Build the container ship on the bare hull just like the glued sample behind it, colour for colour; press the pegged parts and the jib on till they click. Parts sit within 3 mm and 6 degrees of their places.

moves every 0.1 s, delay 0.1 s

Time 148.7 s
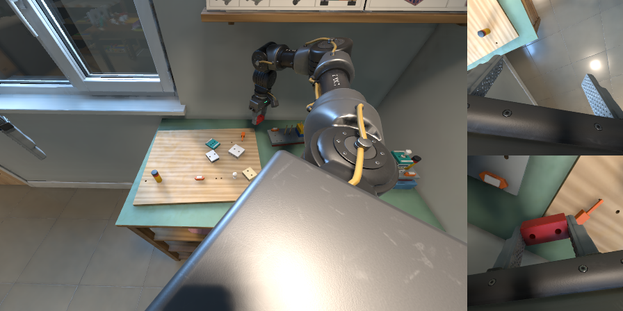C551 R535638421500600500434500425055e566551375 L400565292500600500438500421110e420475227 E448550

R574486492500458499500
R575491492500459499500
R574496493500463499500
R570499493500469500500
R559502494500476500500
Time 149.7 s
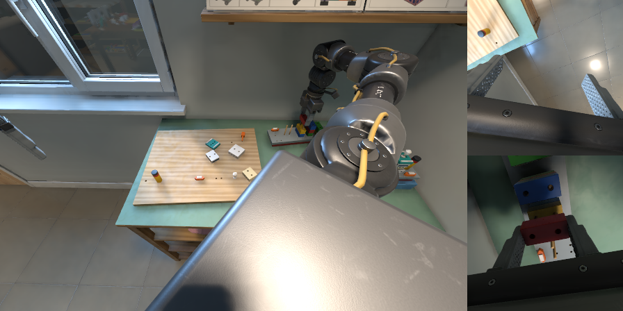C551 R585635416500600499513500401055e595553359 L400565292500600500438500421110e420475227 E448550

hold
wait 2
R499506499
R499511499
R500514499
R500512500
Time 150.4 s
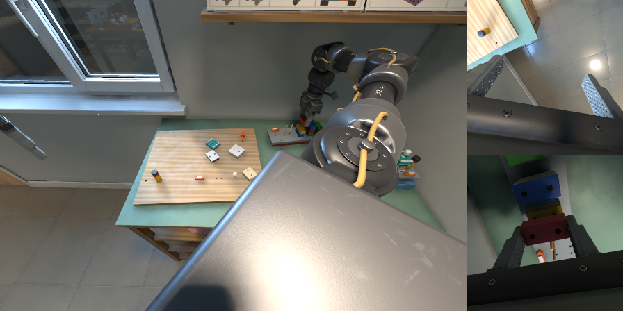C551 R585637416500600499513499401055e595553359 L400565292500600500438500421110e420475227 E448550

R500513500
R500514500
R500510499
hold
R500500500501500500500
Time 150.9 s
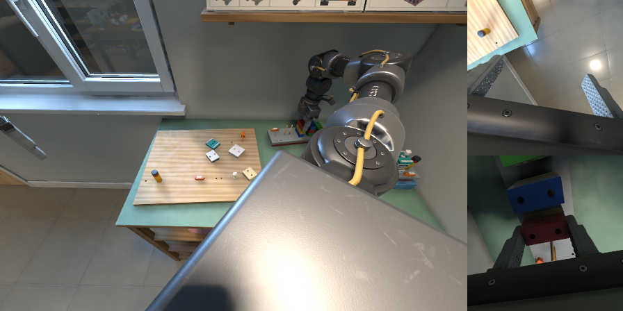C551 R585643416500600499513499401055e594554360 L400565292500600500438500421110e420475227 E448550

hold
hold
hold
R500500499500500500513
hold
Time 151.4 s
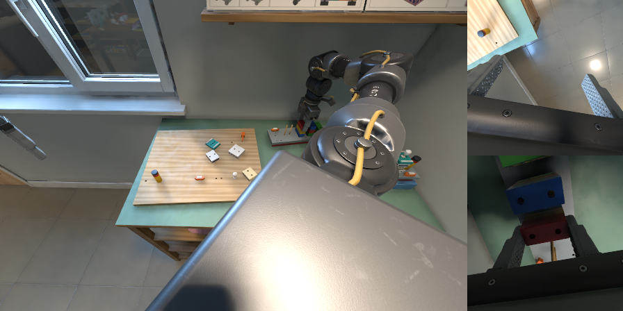C551 R585644416500600500513500401055e595554360 L400565292500600500438500421110e420475227 E448550

hold
hold
R500494500
R499484500
R493476500500498500500
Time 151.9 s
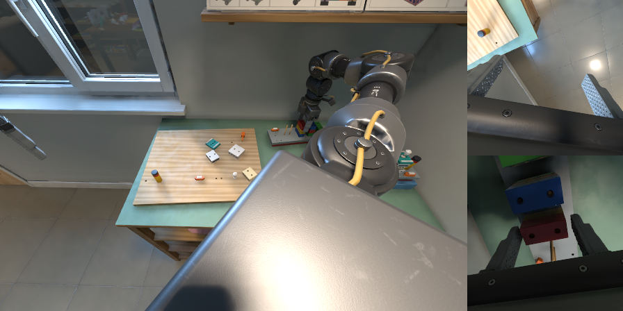C551 R585643416500600500513500401068e595554360 L400565292500600500438500421110e420475227 E448550

R484474500500494501500
R468480500501488503500
R450487500502480506500
R435494500503471507500
R427498500503464508500
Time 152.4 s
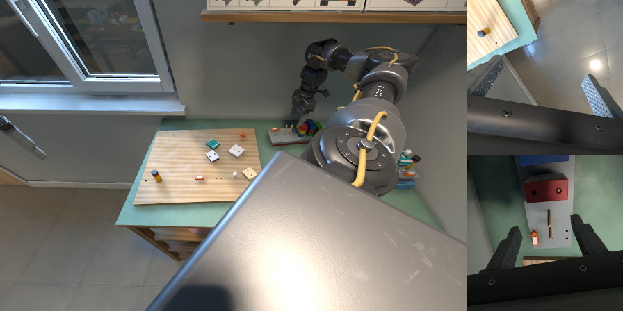C551 R572634416495600502531503405068e595553360 L400565292500600500438500421110e420475227 E448550

R428505500503460505500
R430513499502458500500
R433522499502458495500e452498528
R434528499501458493500e442499529
R436530500501461494500e439502525
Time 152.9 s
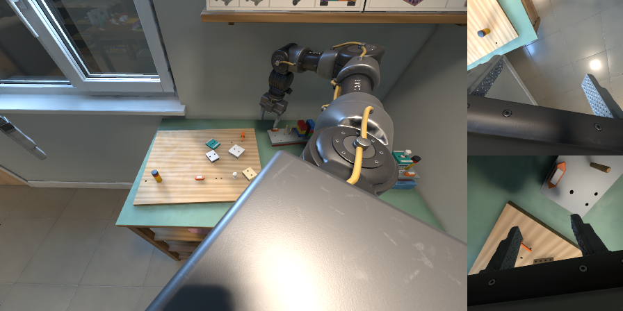C551 R539639416493600500582506443068e581552369 L400565292500600500438500421110e420475227 E448550

R439529500501466495500e439506522
R448525499501474496500e447508515
R460518499501483498500e460506509
R475511500501491500500
R489505500
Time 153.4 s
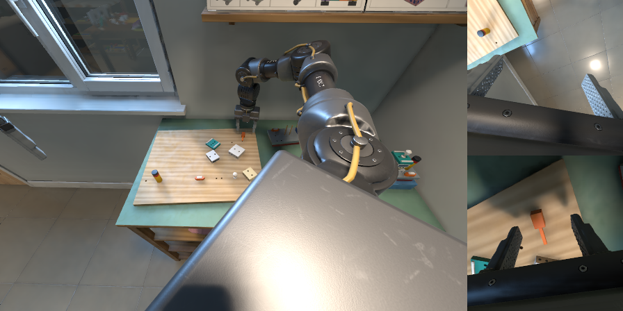C551 R515651416500600500599500485068e556554378 L400565292500600500438500421110e421475227 E448550

hold
R500500500500500500500
hold
hold
R500508499500501500470
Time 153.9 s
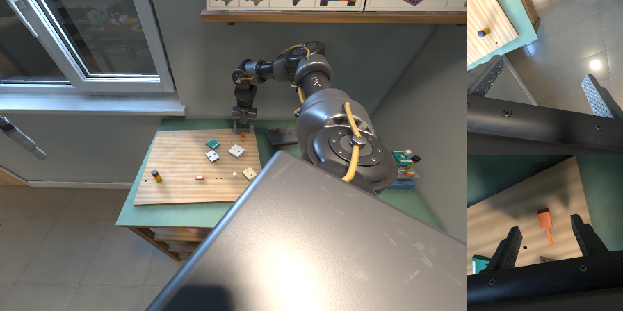C551 R513652416500600500599500487068e552555378 L400565292500600500438500421110e420475227 E448550

R500517499500503500500
R500521499
R499518500
hold
R500504499
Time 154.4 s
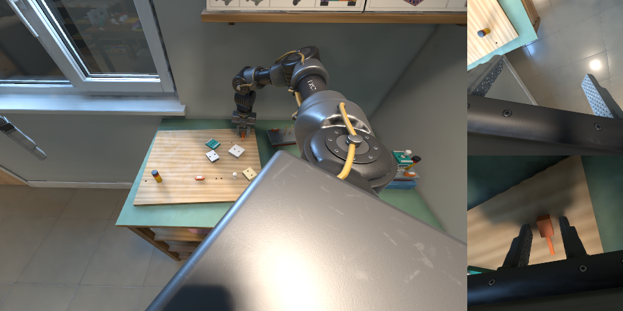C551 R513659416500600500599500484038e550558378 L400565292500600500438500421110e420475227 E448550

hold
hold
hold
hold
hold
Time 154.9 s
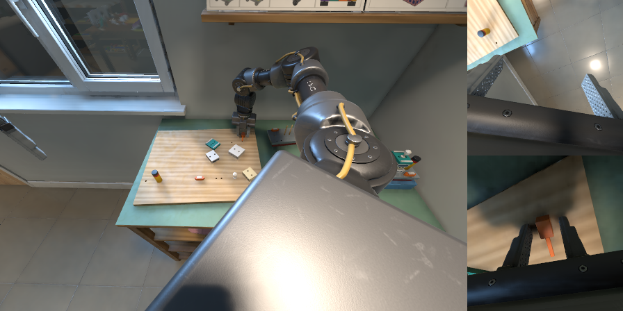C551 R513659416500600500599500484038e550559379 L400565292500600500438500421110e420475227 E448550

R500500500500500500471
hold
hold
hold
hold
hold
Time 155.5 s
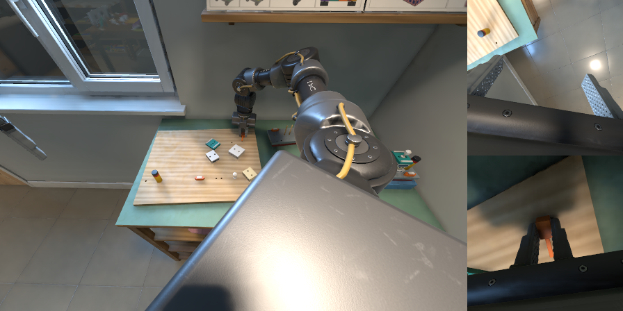C551 R513659416500600500599500484017e550559379 L400565292500600500438500421110e420475227 E448550

R500493500
R500483500
R506473503500502500500
R517468508500505500500
R534468515500510500500
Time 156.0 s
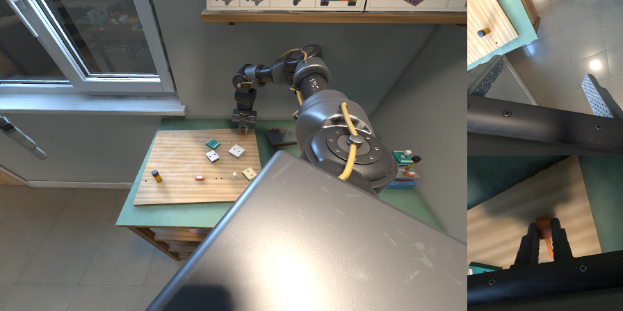C551 R514654416500600500599500484017e552556378 L400565292500600500438500421110e420475227 E448550

R550471521500515500500
R563475524500520500500
R570477524500524500500
R572478521500527499500
R573477517500529499500
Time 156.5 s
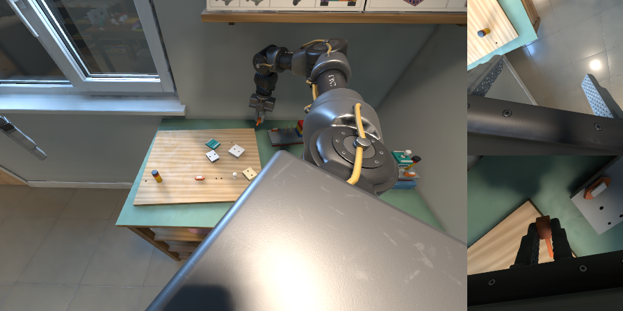C551 R533642424499600500593500463017e565552376 L400565292500600500438500421110e420475227 E448550

R575480512500530499500
R577486507500531500500
R578491502500531499500
R579494498500531499500
R578494493500529499500e507502497
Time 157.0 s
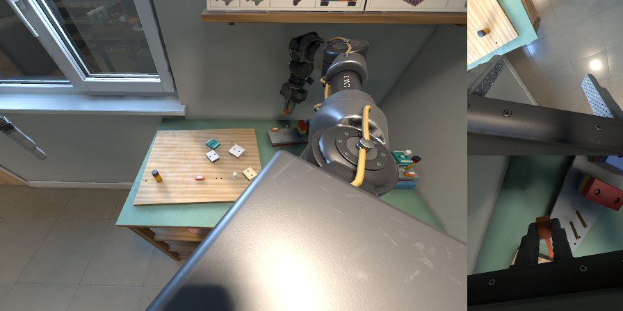C551 R571633431499600500562500421017e575551372 L400565292500600500438500421110e420475227 E448550

R576496489500527499500e498506501
R572496486500524499500e494511504
R569497483500521499500e500515500
R561498483500516499500e511514495
R547502485500511500500e515512492
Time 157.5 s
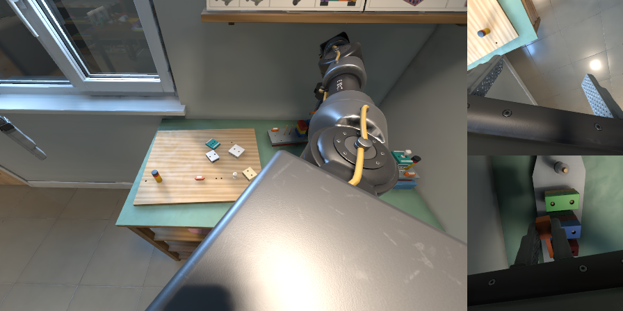C551 R606631425500600500524500403017e575555372 L400565292500600500438500421110e420475227 E448550

R531503489500507500500e512508494
R515502494e506505496
hold
hold
hold
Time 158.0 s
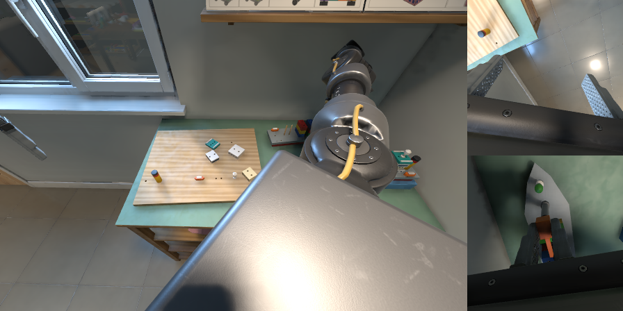C551 R620632421500600500513500401017e579559369 L400565292500600500438500421110e420475227 E448550

R500506499500499500500
R500512499
R500514499e505502497
R500511500e503503498
R500510500e502504498
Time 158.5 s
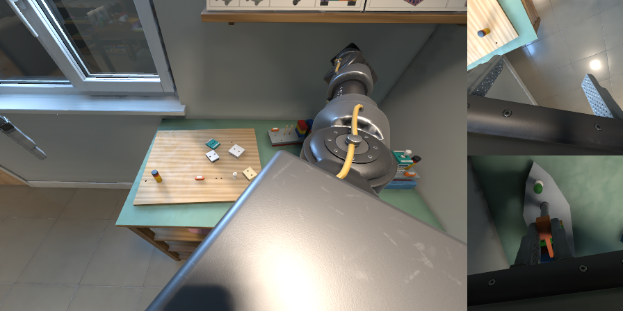C551 R620635421500600500514500401017e581559369 L400565292500600500438500421110e420475227 E448550

R499510500
R499510500
R499511500
hold
hold
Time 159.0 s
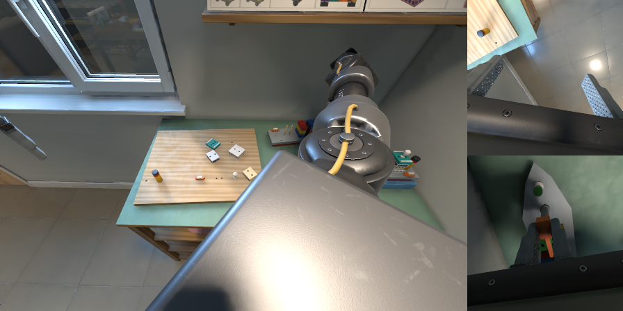C550 R620638422500600501513501401017e582560369 L400565292500600500438500421110e421475228 E448550

R500505501e498503501
R500501501e496503502
R500499500e496503502
Re498501501
hold
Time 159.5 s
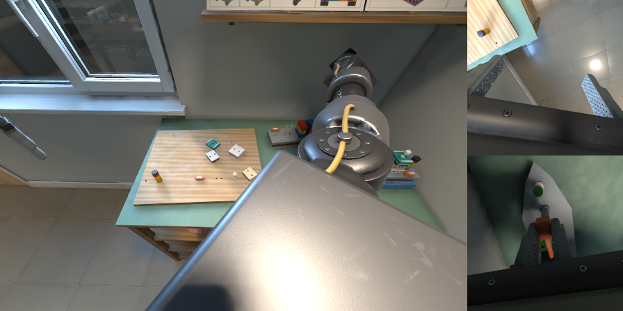C551 R620639421500600499513499401017e581561368 L400565292500600500438500421110e420475227 E448550

hold
hold
hold
hold
R500504500
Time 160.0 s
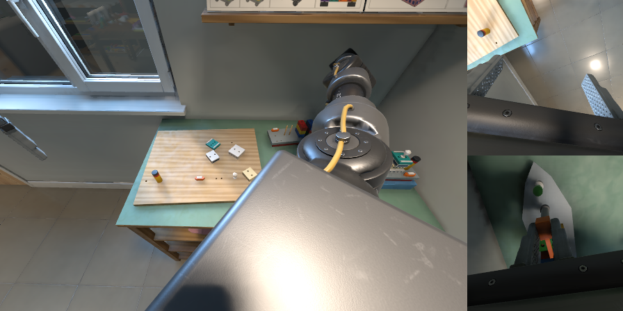C551 R620639421500600500513500401017e581561368 L400565292500600500438500421110e420475227 E448550

R499507500
R499510500
R499512501
hold
hold
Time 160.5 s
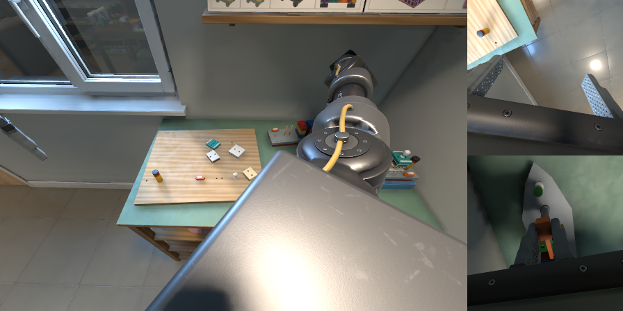C550 R620640421500600500513500401018e582561369 L400565292500600500438500421110e421475228 E448550

R500504501
R500499501
R500498501
hold
R499498500
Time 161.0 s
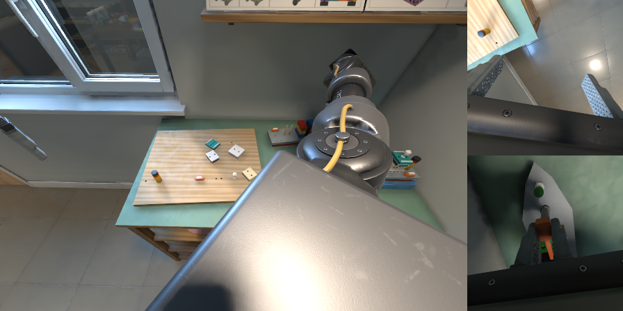C551 R620640420500600499513499401017e581561368 L400565292500600500438500421110e420475227 E448550

hold
hold
hold
R500504500
R500507500
